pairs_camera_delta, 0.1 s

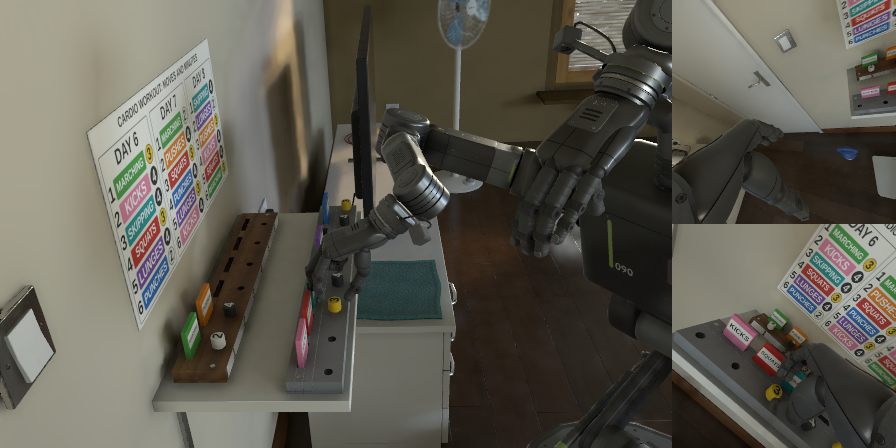R -1 116 1038, -20 88 43, -97 -13 -18, 31, tips 15 24 124, 24 70 125, 7 70 125, -10 40 66, -21 39 60. L 245 -3 670, 7 88 46, 85 -29 44, 96, tips 15 12 123, 21 -106 124, 4 -106 125, -13 -107 122, -28 -104 102. Base. Camera 1501, -7 -89 -46

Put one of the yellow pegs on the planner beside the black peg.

R: position x=+0 y=+2 z=+1 rotation rx=+0.0 ry=+0.0 rz=-0.1 grip=+1 thumb thumb_x=+0 thumb_y=+0 thumb_z=+0 index index_x=+0 index_y=+0 index_z=+0 middle middle_x=+0 middle_y=+0 middle_z=+0 ring ring_x=+0 ring_y=+0 ring_z=+0 little little_x=+0 little_y=+0 little_z=+0 | L: position x=+0 y=+0 z=+0 | base forward=+0 left=+0 turn_left=+0.0
